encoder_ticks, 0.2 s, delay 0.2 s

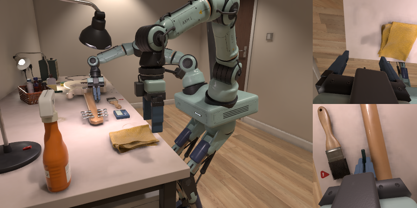R joints 32 49 32 58 -19 70 -98, 473 -296 25, 1 41 -91, 100 -3 0, 9. L joints 26 21 7 80 -20 64 -20, 379 412 116, 0 0 -100, -9 -100 0, 90. Torso joints 260. Camera 559 919 320, -34 -90 -27, -93 36 0
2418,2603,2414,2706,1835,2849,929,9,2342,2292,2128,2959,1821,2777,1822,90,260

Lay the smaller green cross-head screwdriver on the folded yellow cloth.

2420,2509,2430,2782,1860,2864,964,7,2342,2292,2128,2960,1821,2777,1822,90,260
